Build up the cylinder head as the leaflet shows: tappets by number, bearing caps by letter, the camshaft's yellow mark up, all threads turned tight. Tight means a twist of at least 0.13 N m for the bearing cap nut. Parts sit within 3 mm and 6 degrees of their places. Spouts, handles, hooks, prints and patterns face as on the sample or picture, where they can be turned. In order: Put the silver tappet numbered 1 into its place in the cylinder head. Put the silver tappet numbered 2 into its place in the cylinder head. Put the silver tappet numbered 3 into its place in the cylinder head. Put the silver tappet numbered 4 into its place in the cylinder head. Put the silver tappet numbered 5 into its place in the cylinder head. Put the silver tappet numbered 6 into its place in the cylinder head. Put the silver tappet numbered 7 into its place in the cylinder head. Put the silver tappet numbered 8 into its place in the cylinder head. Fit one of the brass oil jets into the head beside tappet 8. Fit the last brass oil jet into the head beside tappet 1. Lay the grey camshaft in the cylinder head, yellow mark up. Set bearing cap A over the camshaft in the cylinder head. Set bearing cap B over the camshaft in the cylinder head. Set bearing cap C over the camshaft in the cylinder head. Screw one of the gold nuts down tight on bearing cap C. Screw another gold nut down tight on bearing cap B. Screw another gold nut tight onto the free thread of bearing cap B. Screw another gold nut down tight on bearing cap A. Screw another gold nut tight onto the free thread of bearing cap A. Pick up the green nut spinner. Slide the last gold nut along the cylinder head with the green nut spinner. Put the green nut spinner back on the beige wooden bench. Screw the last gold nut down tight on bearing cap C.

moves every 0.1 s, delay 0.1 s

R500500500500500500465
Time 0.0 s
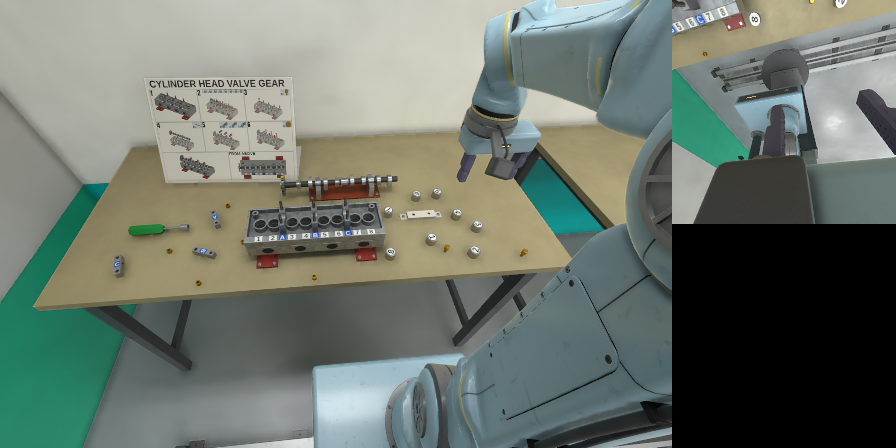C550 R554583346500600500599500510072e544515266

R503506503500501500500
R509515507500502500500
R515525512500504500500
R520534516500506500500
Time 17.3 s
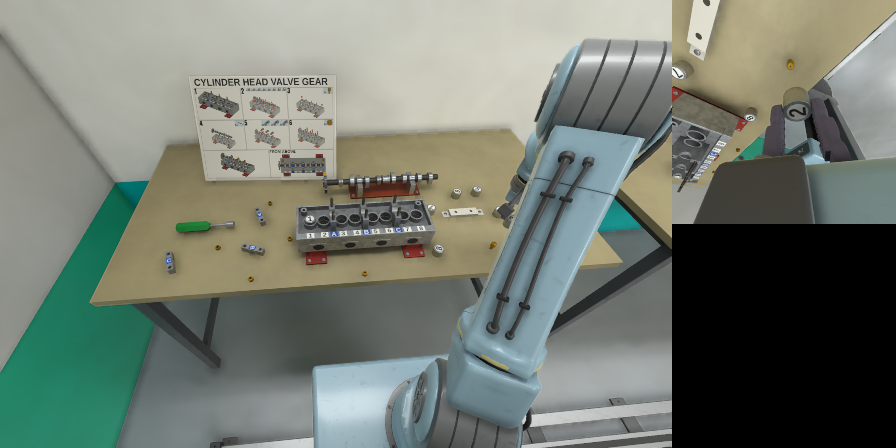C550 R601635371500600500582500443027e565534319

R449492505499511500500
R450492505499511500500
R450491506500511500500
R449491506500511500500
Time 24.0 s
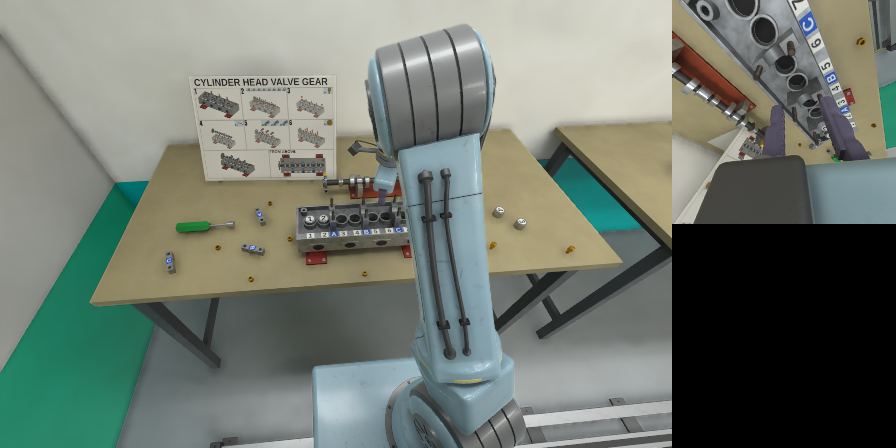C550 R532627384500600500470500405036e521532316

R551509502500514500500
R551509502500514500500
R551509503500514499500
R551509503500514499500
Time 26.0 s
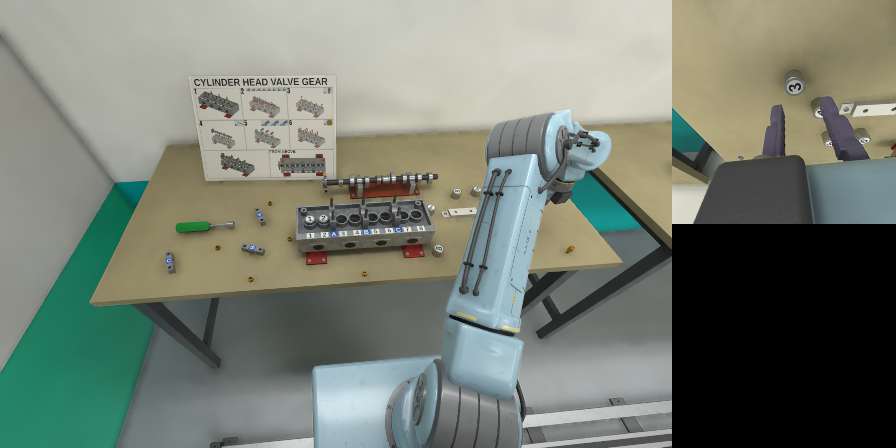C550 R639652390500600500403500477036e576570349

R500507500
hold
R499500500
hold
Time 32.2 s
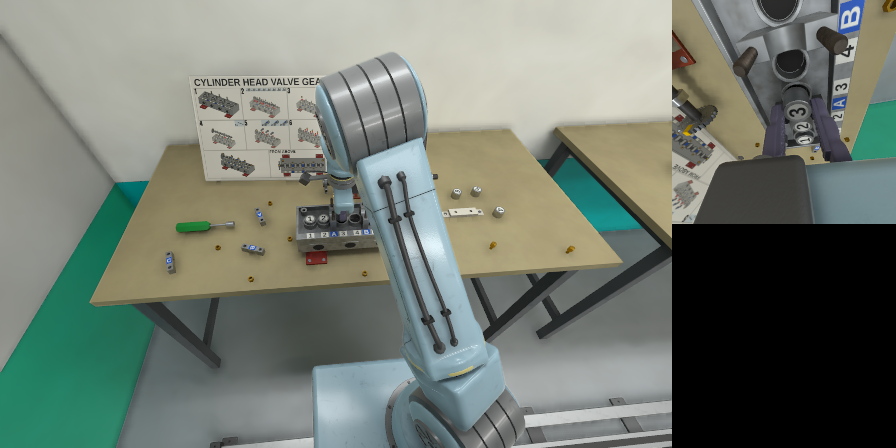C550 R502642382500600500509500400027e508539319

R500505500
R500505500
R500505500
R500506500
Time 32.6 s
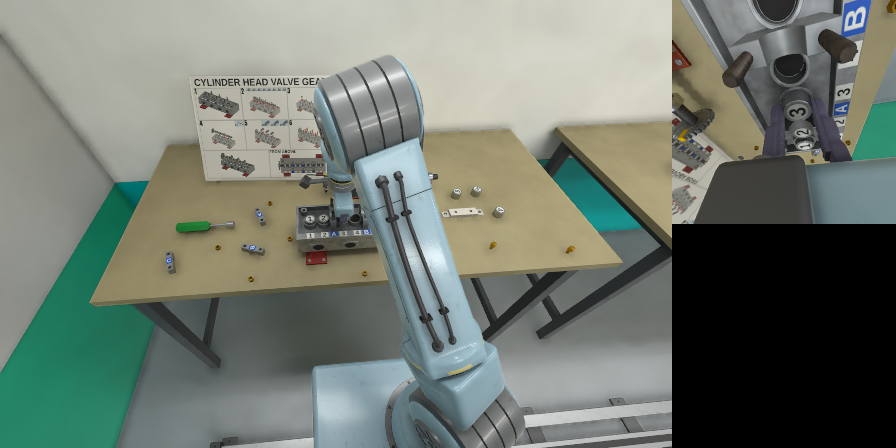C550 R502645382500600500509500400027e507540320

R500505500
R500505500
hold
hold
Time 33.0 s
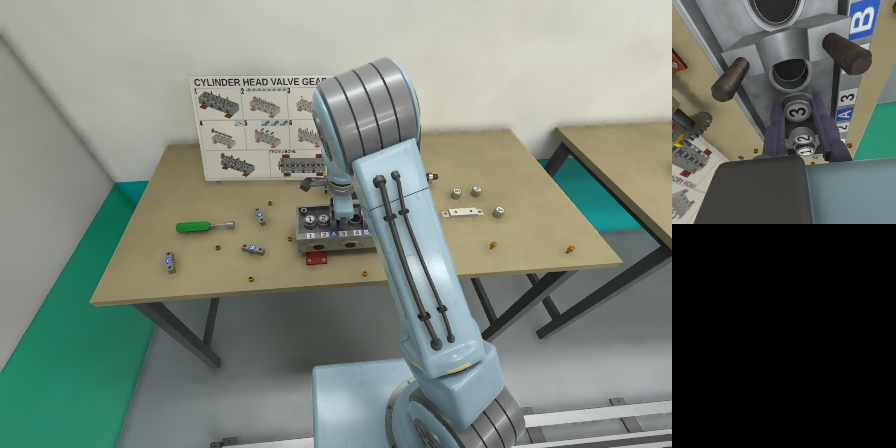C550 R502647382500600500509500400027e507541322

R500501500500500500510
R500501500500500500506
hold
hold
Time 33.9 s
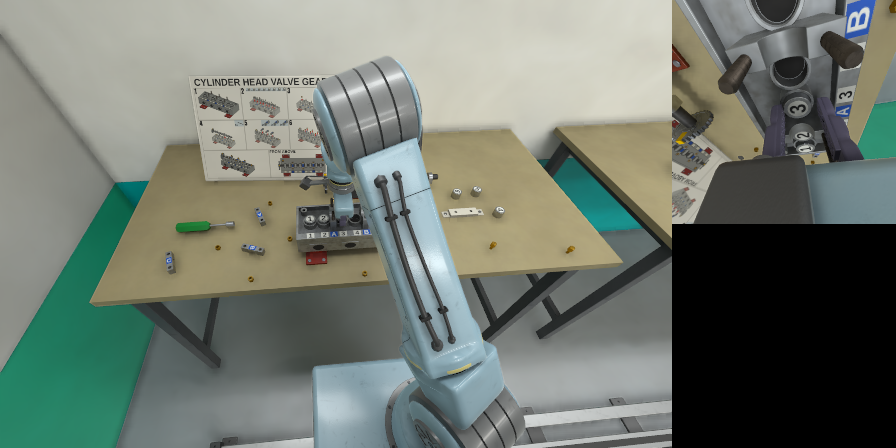C550 R502645382500600500509500400033e507540320

R505451500500502500500
R511449501500504500503
R522463503500509500500
R535483505500515500500
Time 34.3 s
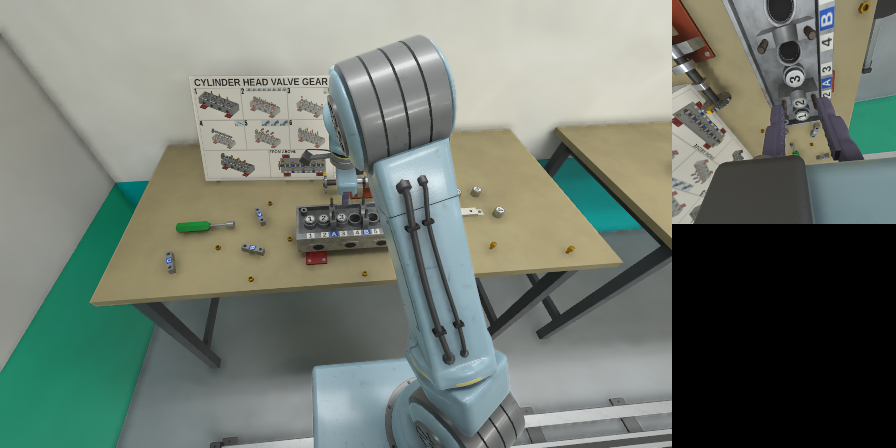C550 R504624383500600500506500400035e512533312

R544499506500518500500
R546509506500519500500
R546513506500519500500
R545514506500519500500
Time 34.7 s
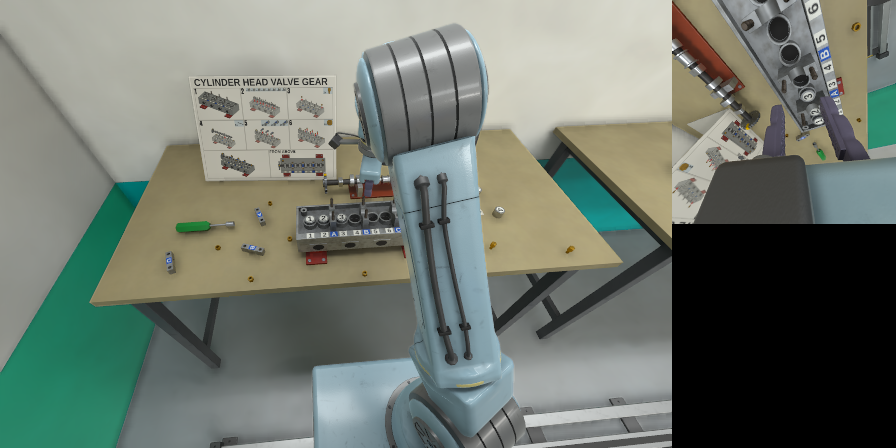C550 R521622385500600500481500402036e518531313

R545513506500519500500
R545514506500518500500
R545514506500518500500
R545513506500519500500
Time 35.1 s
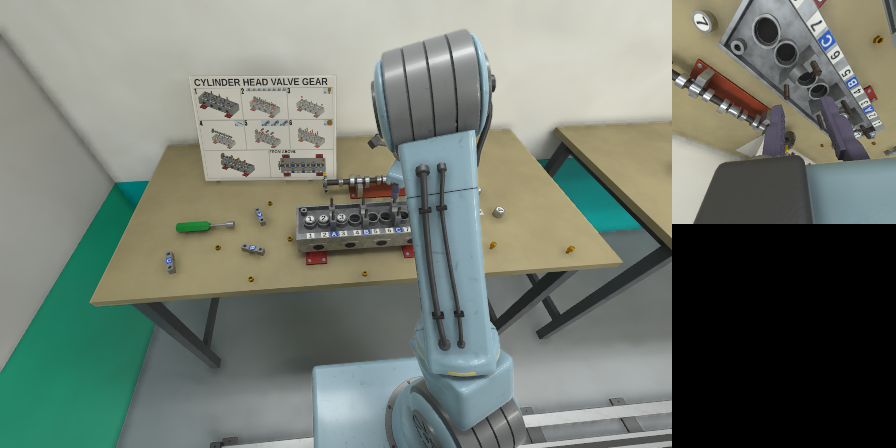C550 R541628388500600500454500411036e523535320

R545513506500519499500
R545513506500518499500
R545513506500518500500
R545513506500519500500
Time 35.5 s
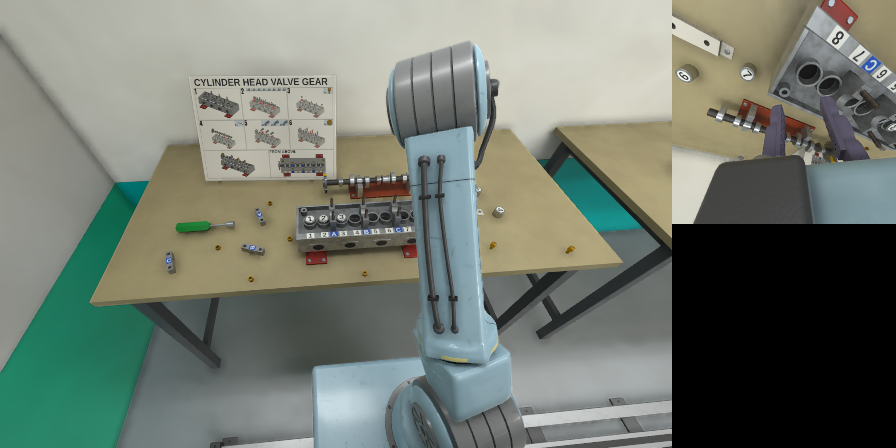C550 R561634391500600500430500428036e529540329

R545514506500519500500
R544513506500518500500
R546513506500518500500
R545514505500519500500
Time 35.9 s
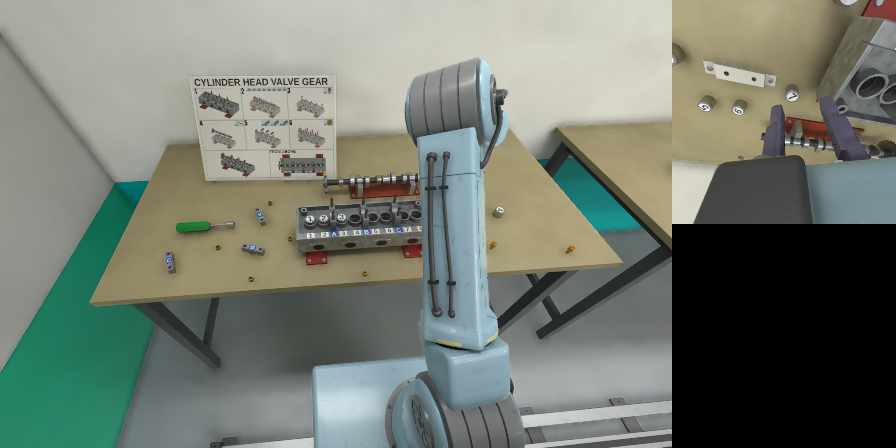C550 R581639394500600500413500451036e537548339

R545514505501519500500
R544513506501518500500
R545513506500518499500
R545513506500519499500
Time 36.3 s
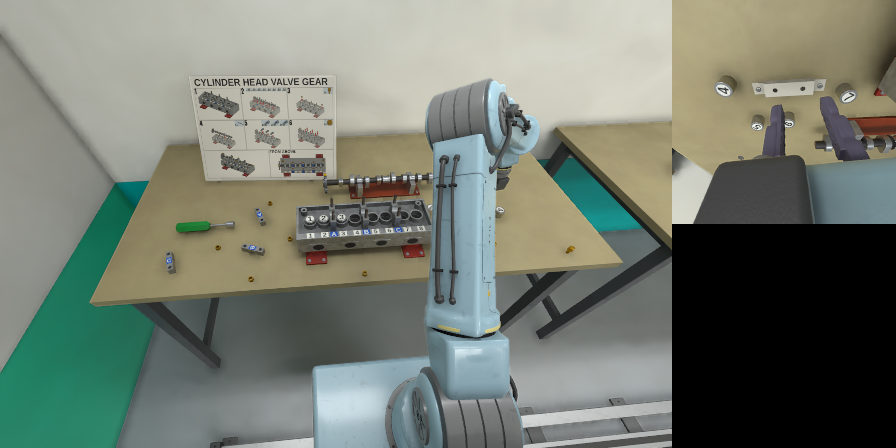C550 R601645397500600500402500478036e548558347

R544513506500518500500
R543513506500517500500
R534514504501514500500
R521515502501509500500
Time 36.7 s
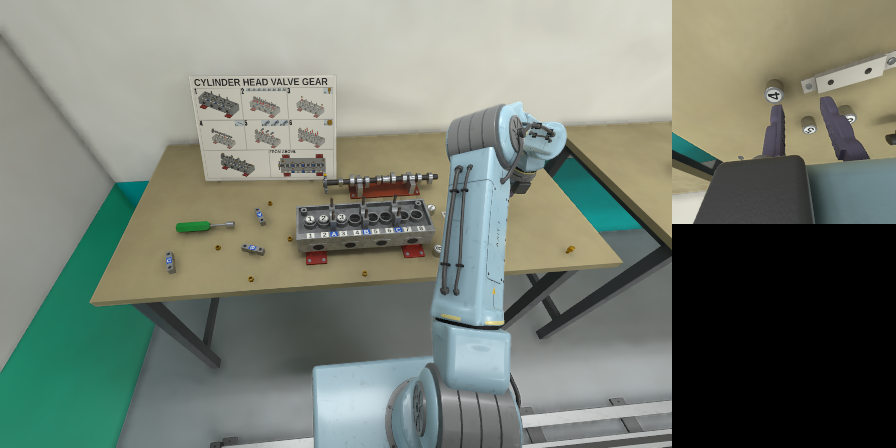C550 R621651399500600499400500506036e561570353

R511511502500505499500
R504506501
hold
hold
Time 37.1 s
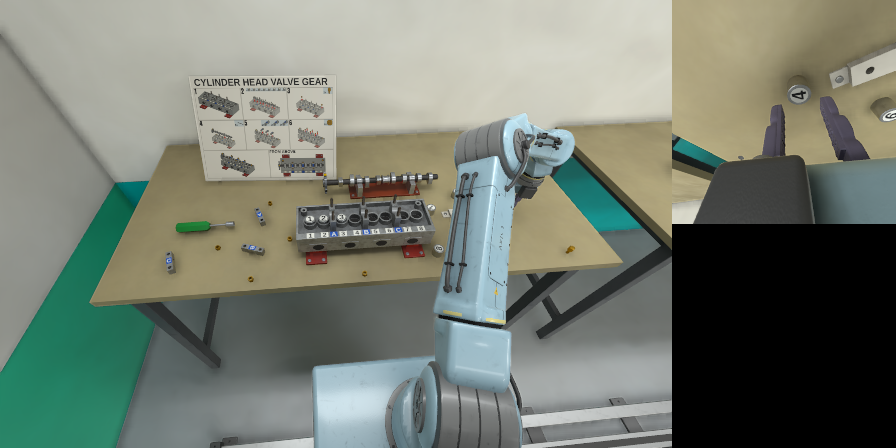C550 R627656400500600500401500516036e566576355

hold
R500507502500499500500
R500514502
R500516502500499500500
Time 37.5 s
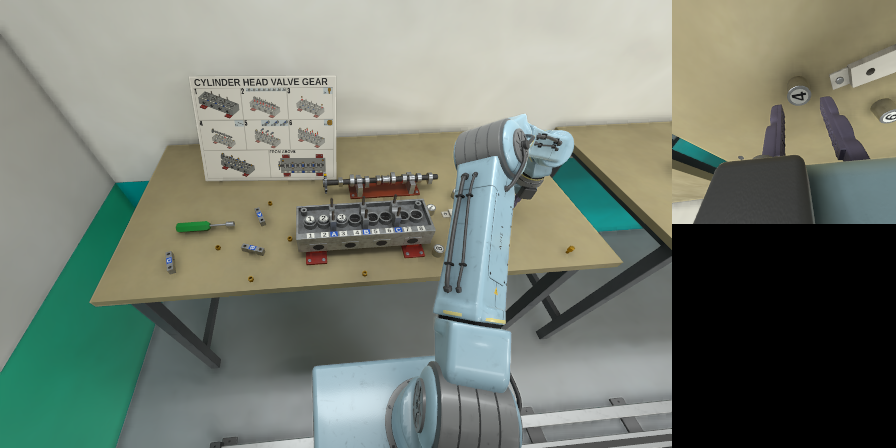C550 R627657401500600500401500515036e566577355

R500513500
R500509500
R499504500500500500484
R498500500
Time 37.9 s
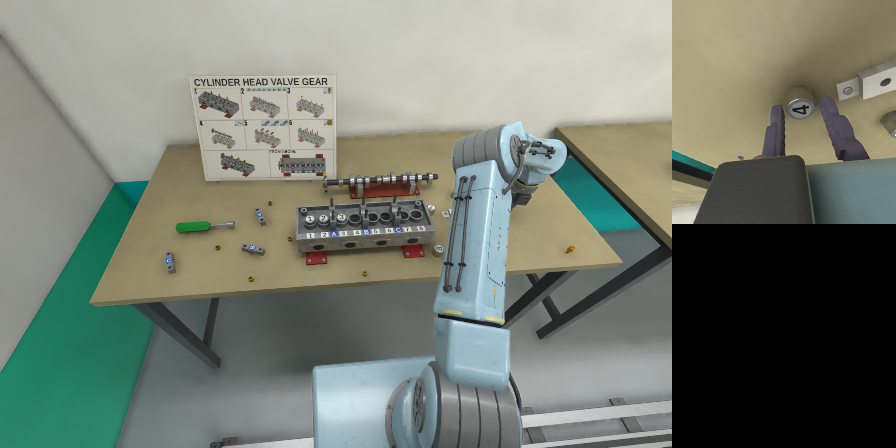C550 R627663401500600500401500514036e567580356

hold
hold
hold
R499500501
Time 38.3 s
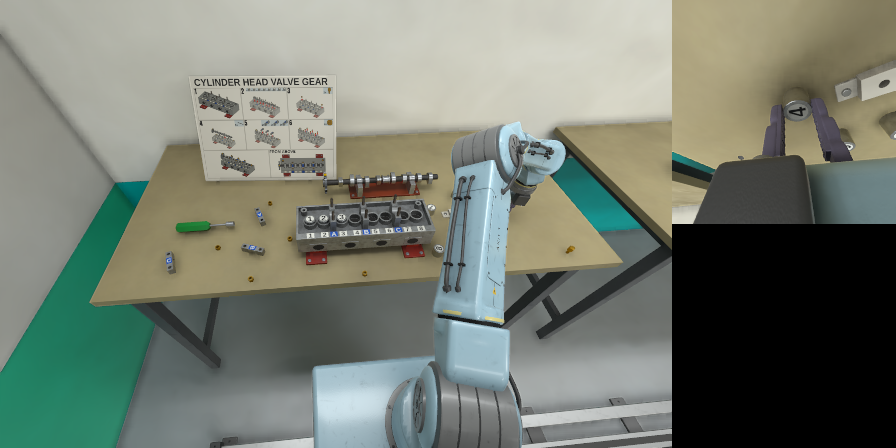C550 R627663401500600500401500514028e566580356

R499500501500500500490
R500500500
hold
hold
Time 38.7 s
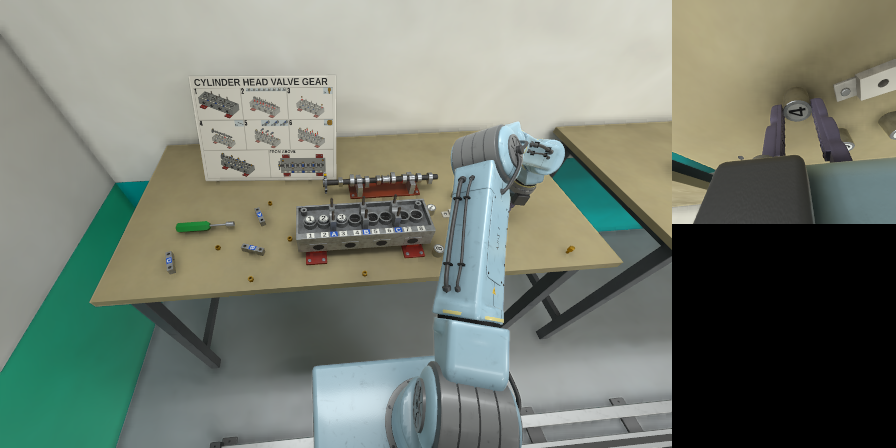C550 R627663401500600500401500514027e566580356

R498490500500499500500
R493480499500497500500
R481478497500492501500
R469482496500486501500
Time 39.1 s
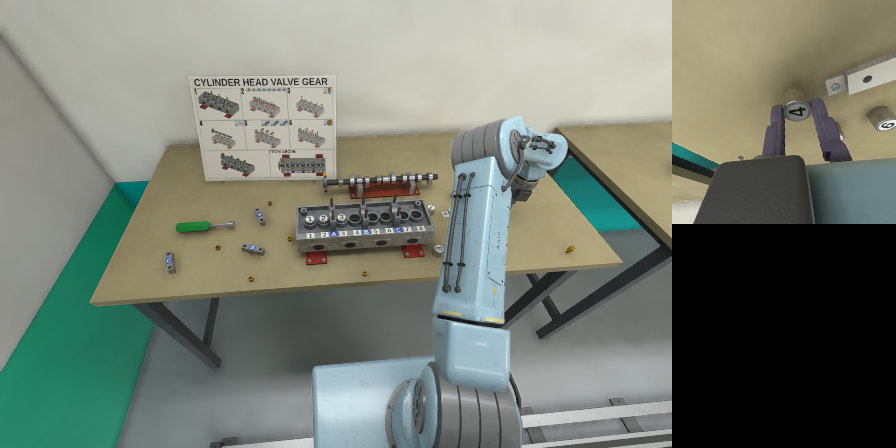C550 R624658401500600500401500511027e565577356

R462483495500483500500
R459483494500482500500
R460484494500482500500
R460485494500482500500
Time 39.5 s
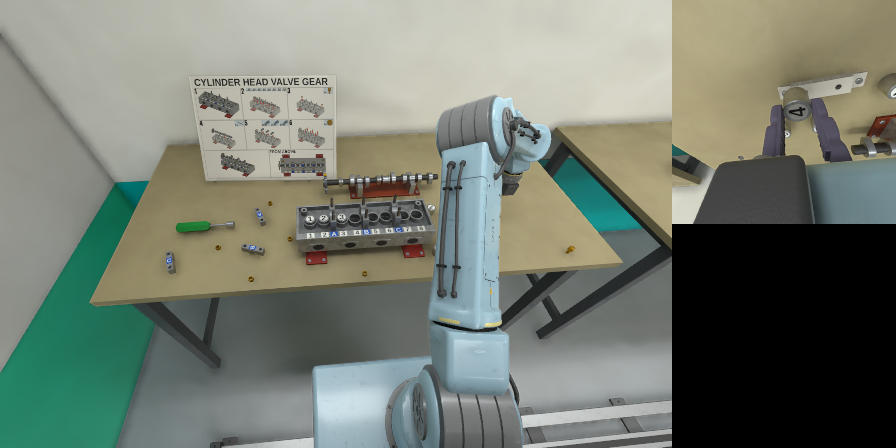C550 R608650398500600500401500484027e554565351

R460485494499483500500
R459484494499482500500
R459484495500482500500
R460484494500482500500
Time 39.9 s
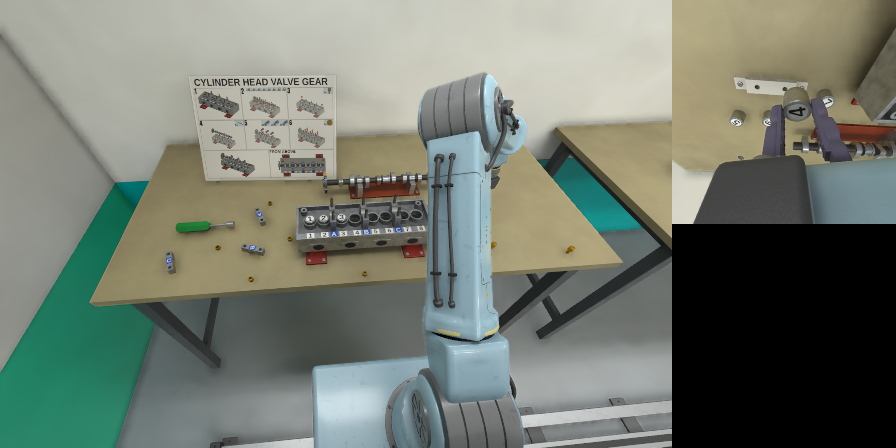C550 R590644395500600500409501458027e543553344

R459484494499482500500
R459484494499482500500
R460485495500482501500
R460485495500482501500
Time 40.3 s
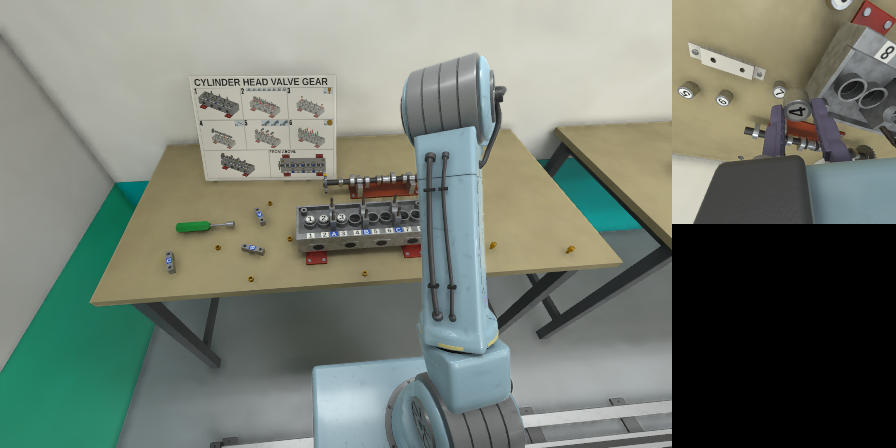C550 R572636392500600500425500434027e534544335

R460484495500482500500
R459484494500482500500
R459484494500482500500
R460485494499482500500
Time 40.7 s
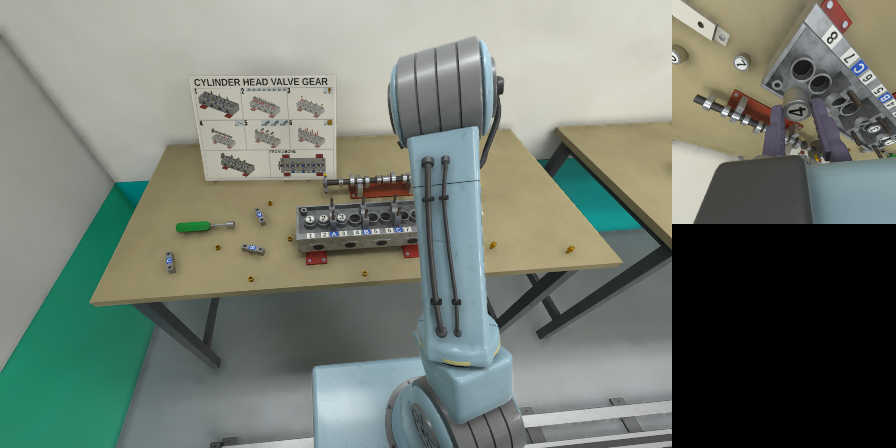C550 R554629390500600501446500416027e527537326

R460485495499482500500
R460484495500482500500
R459484494500482500500
R459485494500482500500
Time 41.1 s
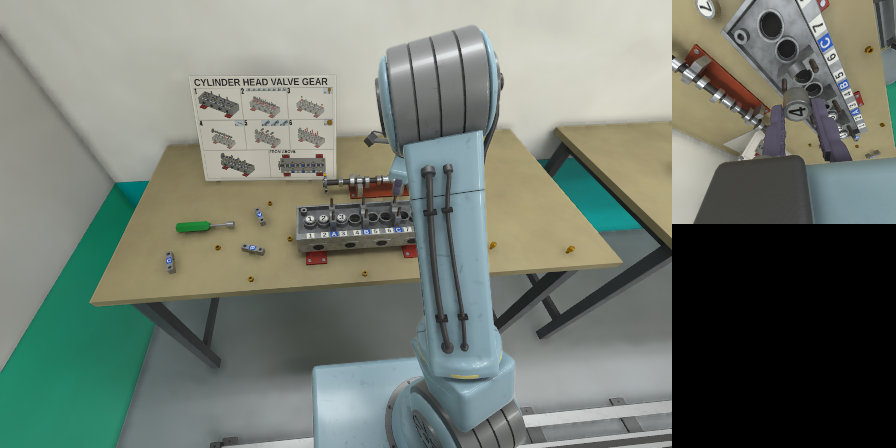C550 R536623387500600500471500404027e523533318

R460486495500482500500
R461491495500483500500
R463506495500484501500
R468523496500486500500
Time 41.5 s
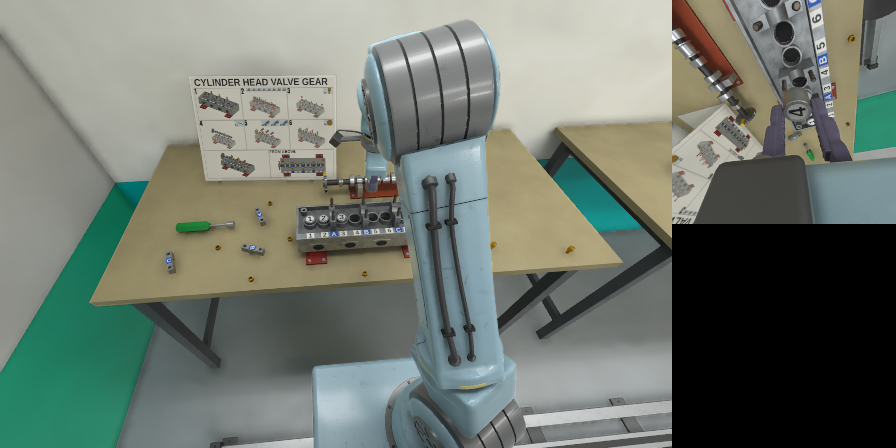C550 R518618384500600500498500400027e519530311

R480538497500491500500
R492546499
R500541500
R500530500
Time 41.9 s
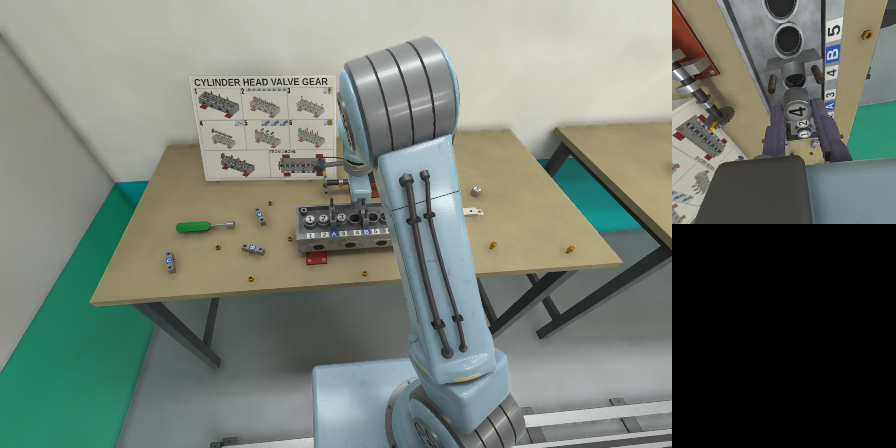C550 R511635383500600500509500400027e513535316

R501515499500500500500
R501505500
hold
hold
hold
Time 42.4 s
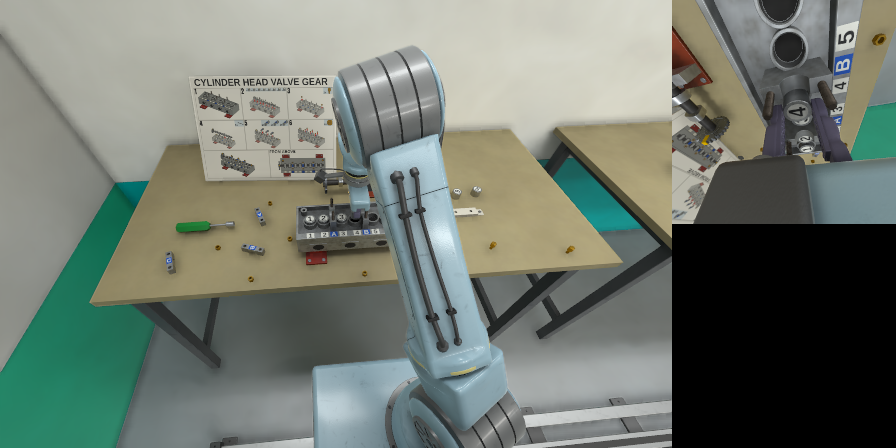C550 R511641383500600500509500400027e512538320

R500501500
R499503499
R499505499
R499505499
R500506499
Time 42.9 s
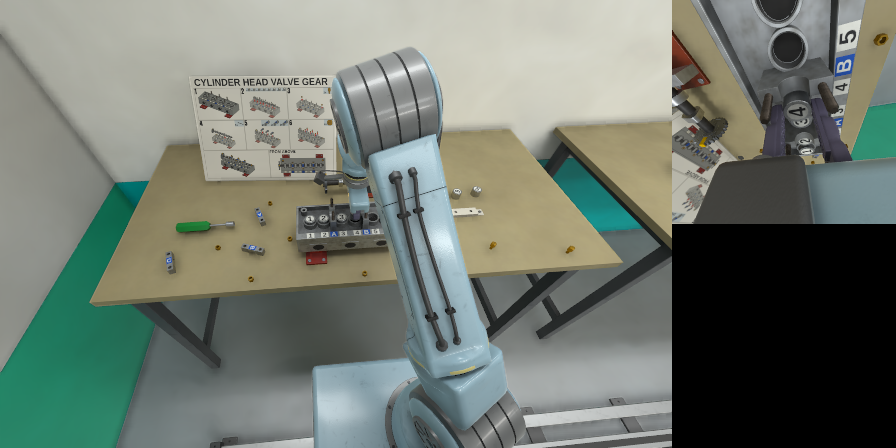C550 R511643383500600500509500400027e512538321

R500506499
R500506500
R500505501
R500505500
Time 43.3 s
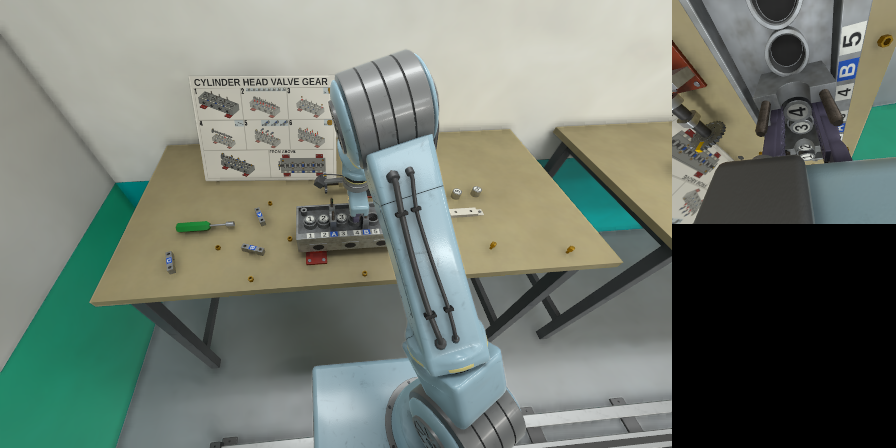C550 R511645383500600500509500400027e511539322

R500505500
R500505500
R500503500
hold
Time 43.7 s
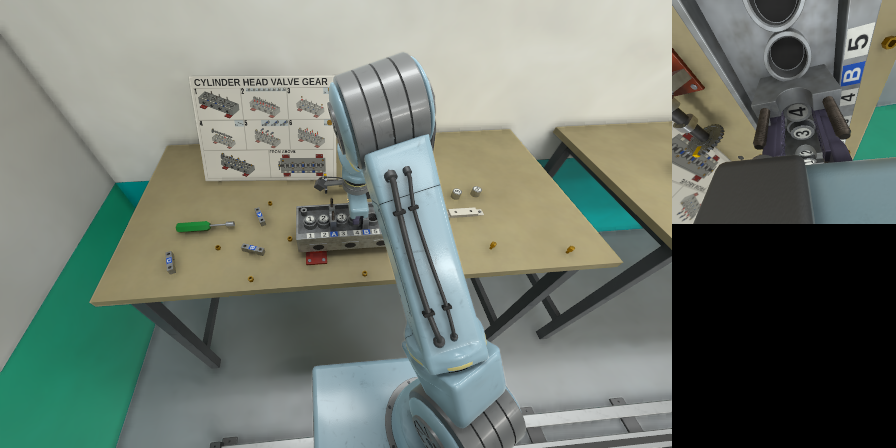C550 R511647383500600500509500400027e511540323

hold
R500500500
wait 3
R500500500500500500510
R500500500500500500506
hold
hold
R500498500
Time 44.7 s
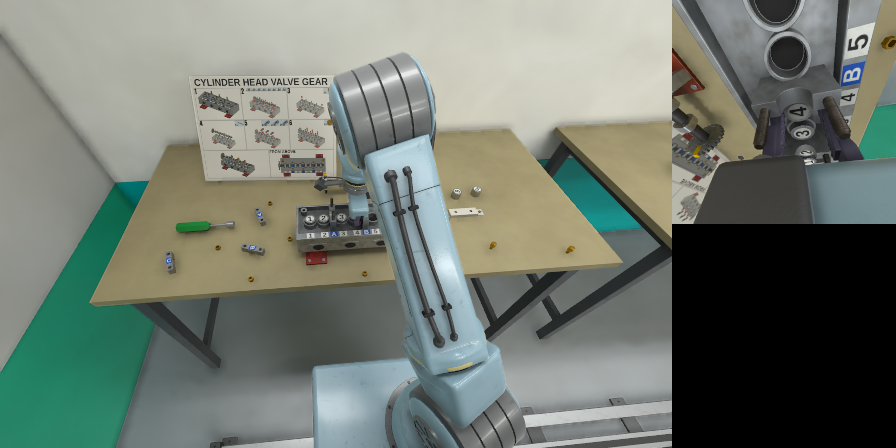C550 R511647383500600500509500400033e511540323

R500491501
R500480502
R500464501
R504455501500501500500
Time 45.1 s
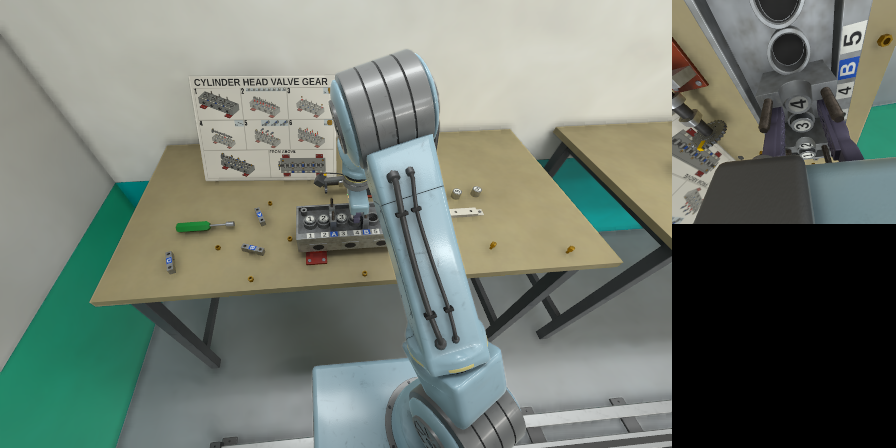C550 R511643383500600500509500400033e512538321

R515455506500504500500
R527466511500507500503
R540486516500511500500
R548504519500513500500
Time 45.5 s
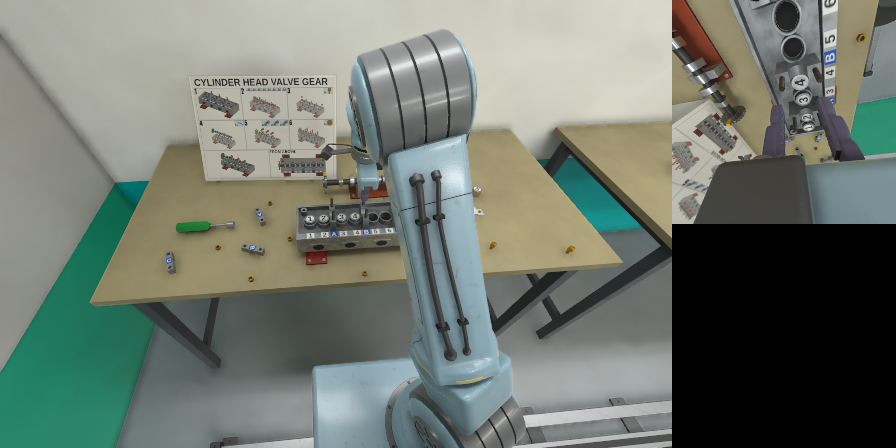C550 R517624386500600500503500400036e517533315

R551513521500513500500
R549514520500513500500
R549515519500514500500
R549515519500514500500
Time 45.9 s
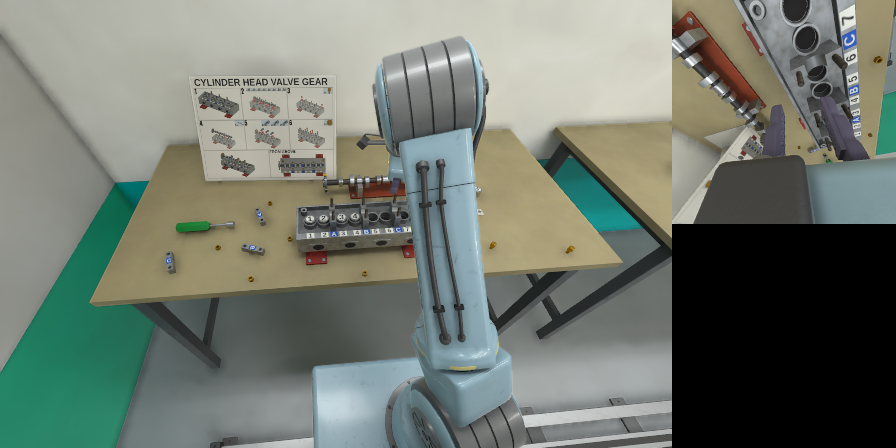C550 R538628395500600500483500401036e523537325

R549514519500513500500
R550515520500513500500
R550515520500513500500
R550514520501513499500
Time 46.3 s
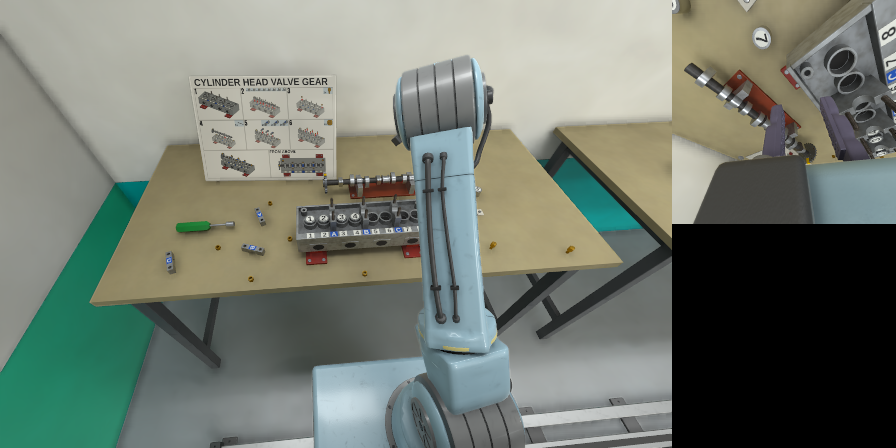C550 R560634404499600500463499407036e532546337

R549514519501513499500
R549515520500513500500
R549515520500513500500
R549515520500514500500
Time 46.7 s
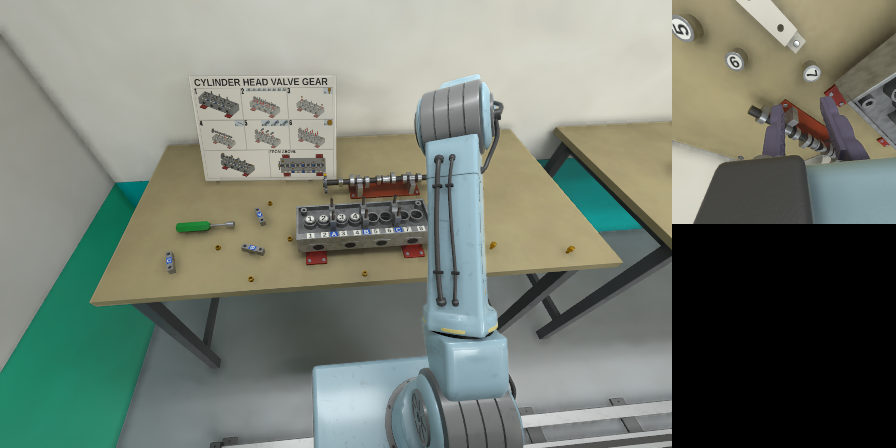C550 R582641413500600500445500416036e544558348

R548514519501513500500
R548515519501513500500
R544514517500512500500
R539513516500510500500
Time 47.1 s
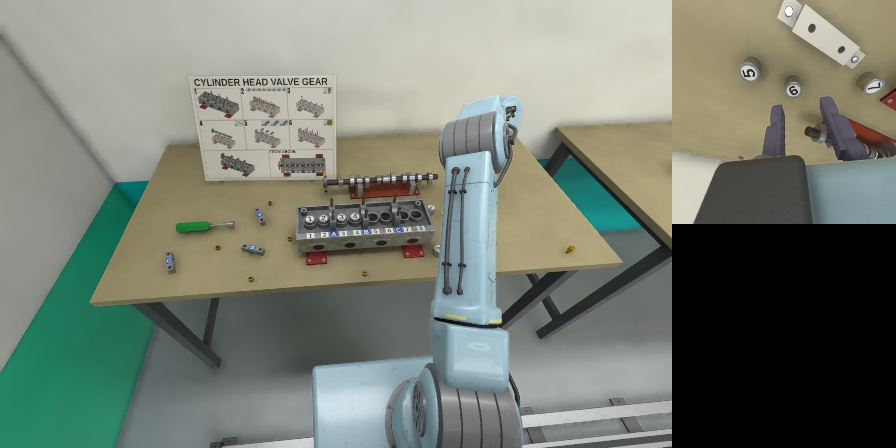C550 R603647421500600500429500429036e560575356

R527516511501507499500
R514521506501504499500
R504516503
hold
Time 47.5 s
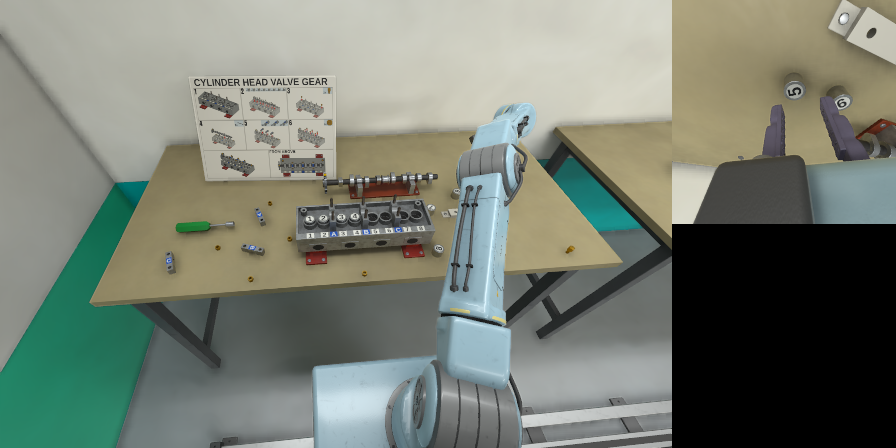C550 R616655426500600500421500438036e572591358

hold
hold
hold
R500507501500499500500
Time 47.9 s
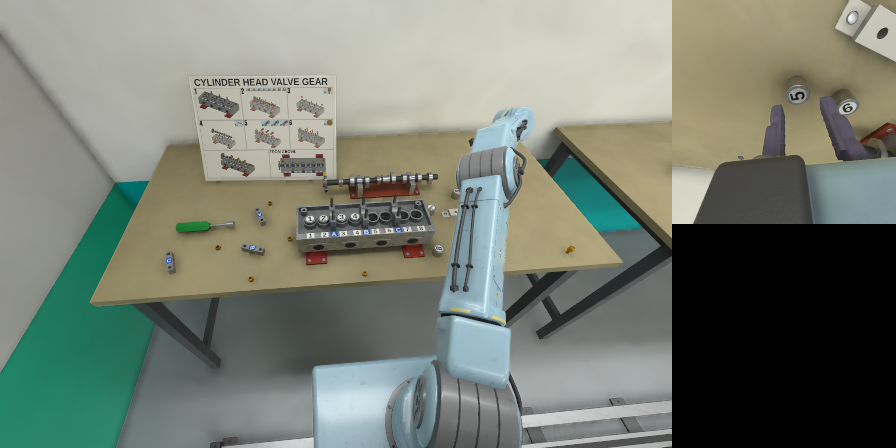C550 R616656427500600500421500438036e573592359

R500514502500498500500
R500516501
R500513500500499500500
R499509500
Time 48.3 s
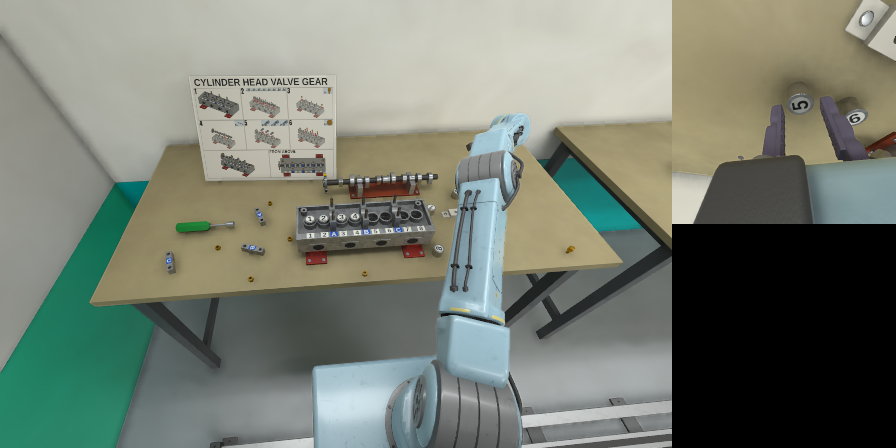C550 R616662427500600500423500437036e573595359

R499504499500500500484
hold
R499499499
hold
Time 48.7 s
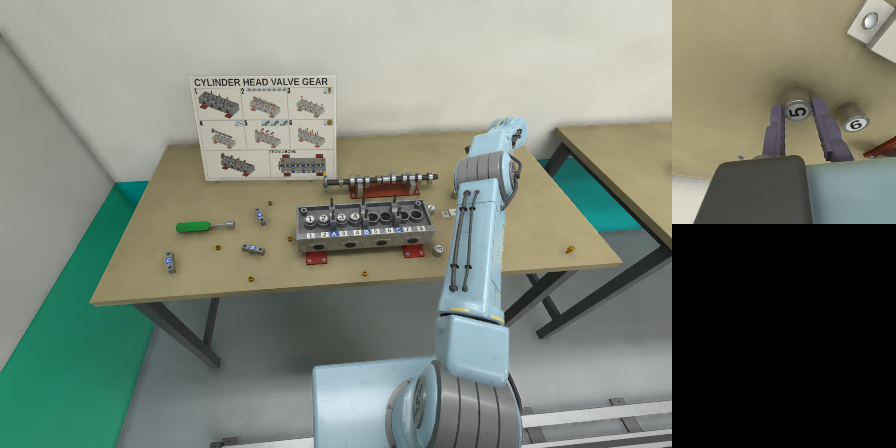C550 R616663427500600500423500436028e573595359

hold
hold
R498490499500499500490
R493480497500498500500
R480476492500494500500
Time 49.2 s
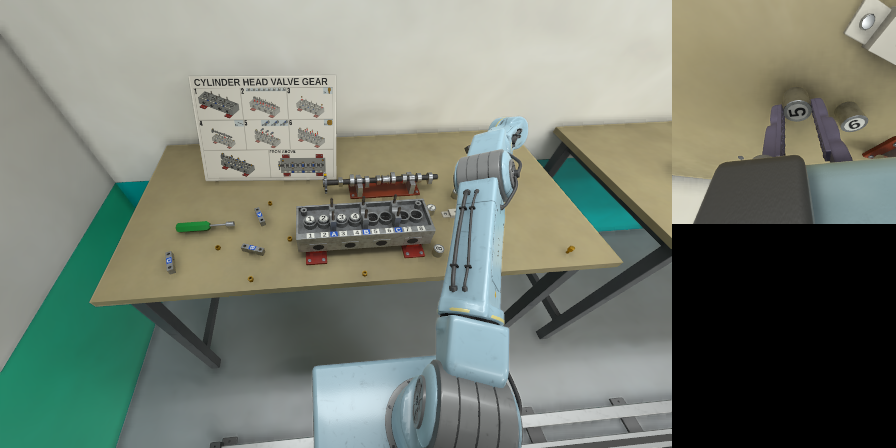C550 R615662426500600500423500436027e572593359

R467479486500490500500
R458479482500488500500
R456479480499487500500
R454480479499487500500
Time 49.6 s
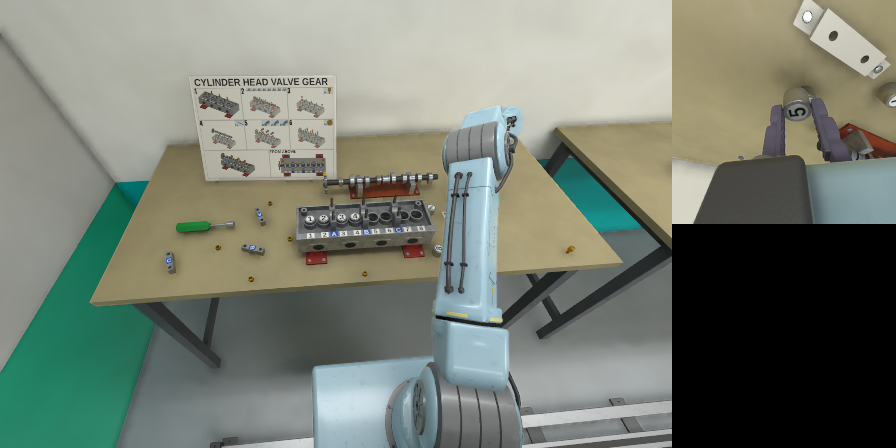C550 R603652421500600501432501426027e559576356

R453479479500486500500
R454479480499486500500
R454480480499486500500
R453480480499486501500
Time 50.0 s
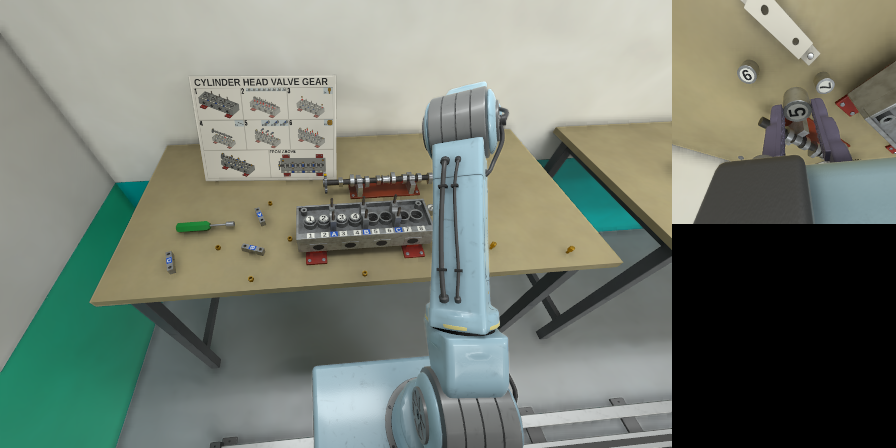C550 R583643412500600500449501414027e545558347

R454479479500486500500
R454480480500487500500
R454479480499487500500
R455480480499486500500
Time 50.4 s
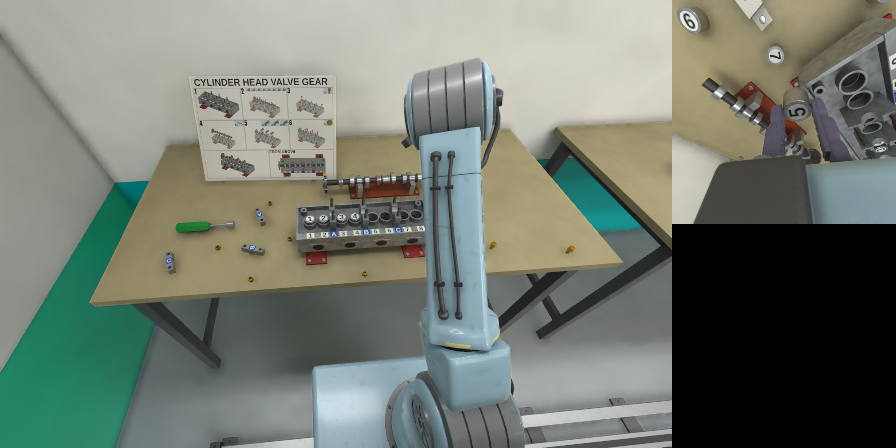C550 R562634402500600501468501405027e534545336

R455480480500486500500
R454480480500487500500
R453481480499486500500
R455489480499486500500
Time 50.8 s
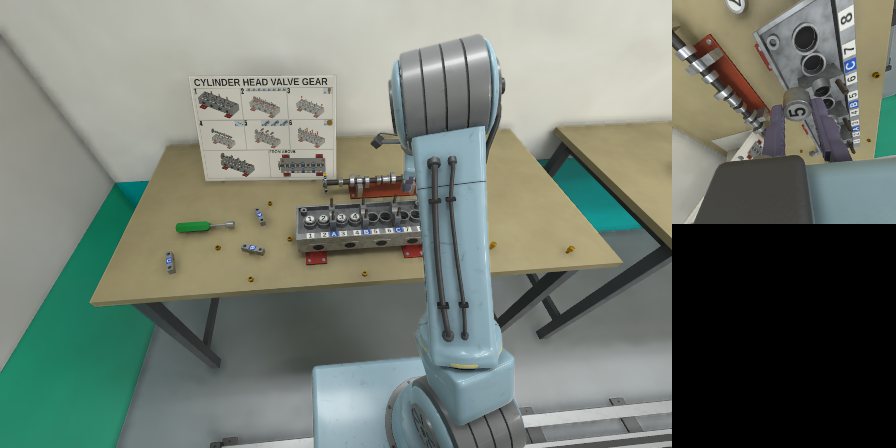C550 R542625393500600501489501401027e526535322

R456501481500487501500
R469523487500491501500
R484541494500495500500
R494542498
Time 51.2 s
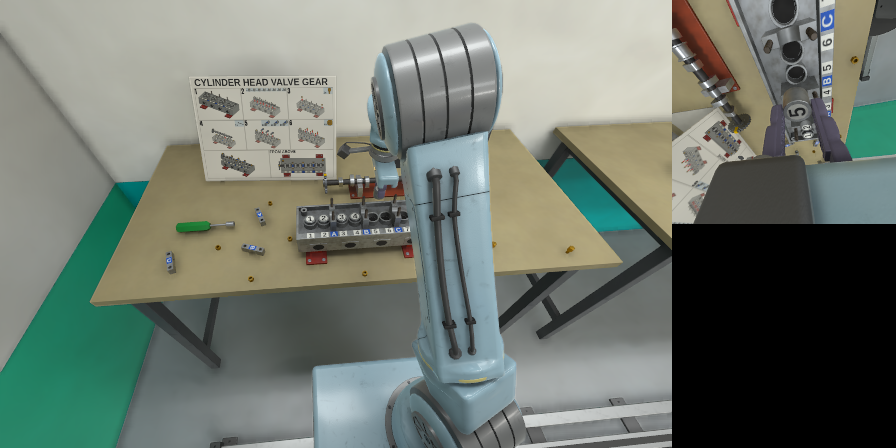C550 R524627385500600500508500400027e521532316

R498532498
R501517500
R501506501
hold
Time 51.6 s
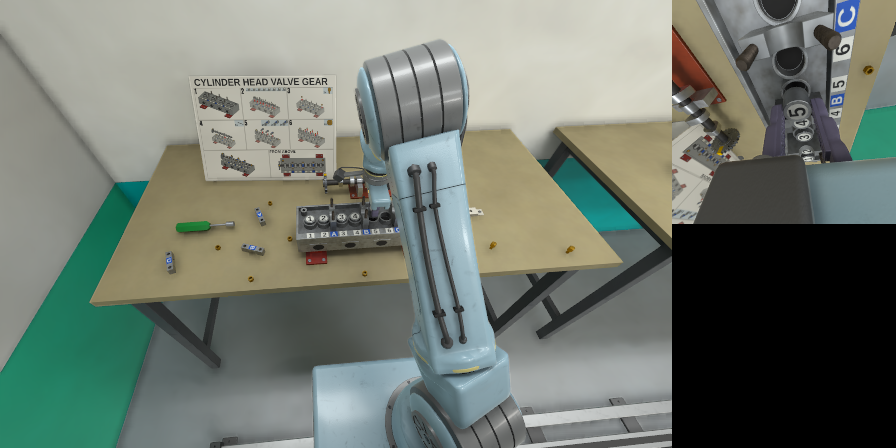C550 R523641384500600500509500400027e518537322

hold
hold
R500501500
R500503499
R500505499
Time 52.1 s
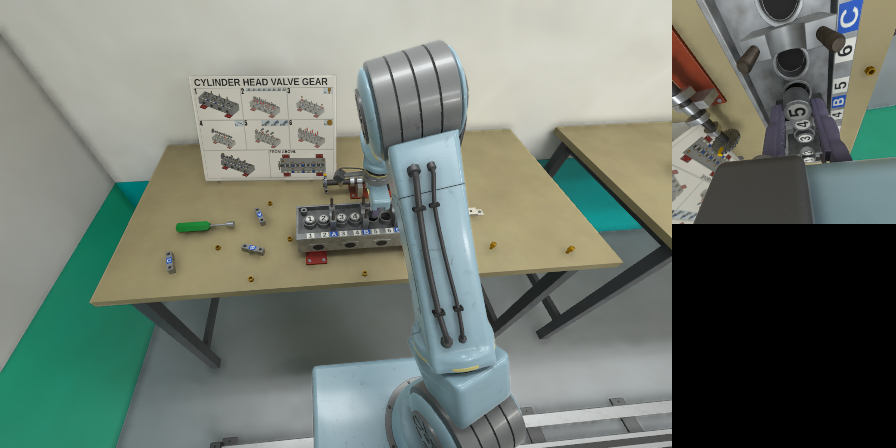C550 R523641384500600500509500400027e518537322

R500505499
R499505499
R499505500
R500506500
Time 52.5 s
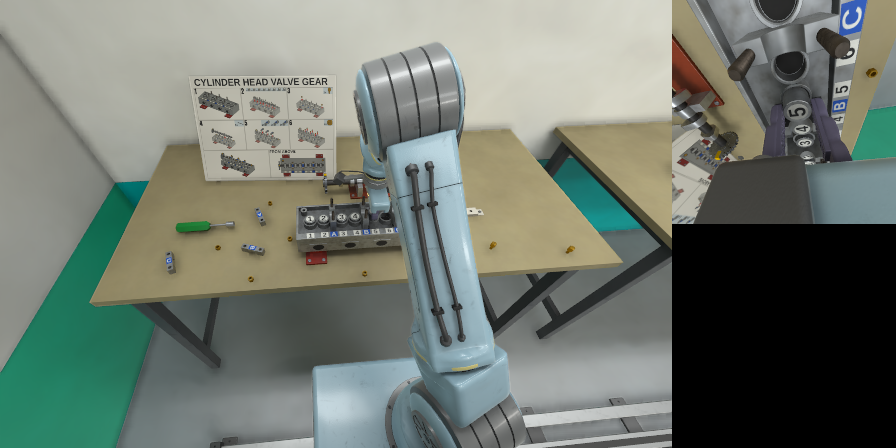C550 R523643384500600500509500400027e518538323

R500506500
R500505500
R500506500
R500506500
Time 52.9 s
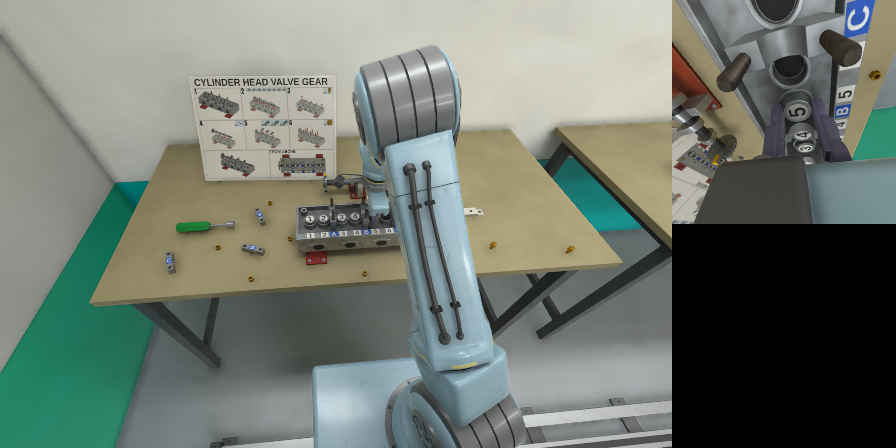C550 R523646384500600500509500400027e517539324

hold
hold
R500500500
hold
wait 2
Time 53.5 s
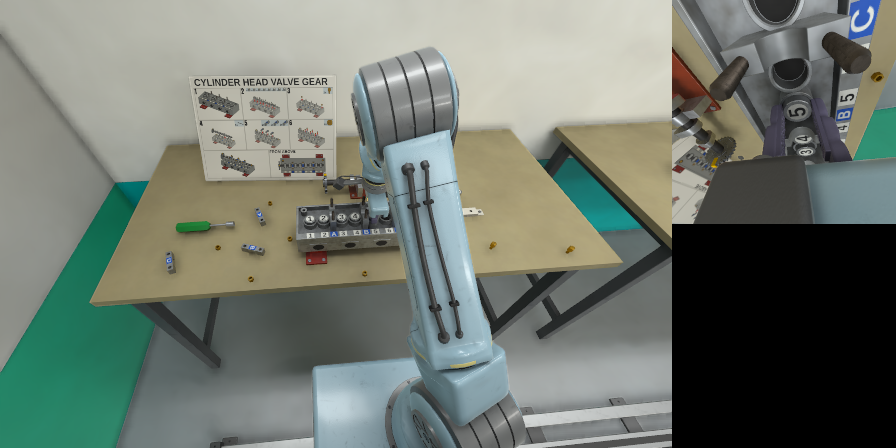C550 R523647384500600500509500400027e517539325

R500500500500500500510
R500500500500500500506
hold
hold
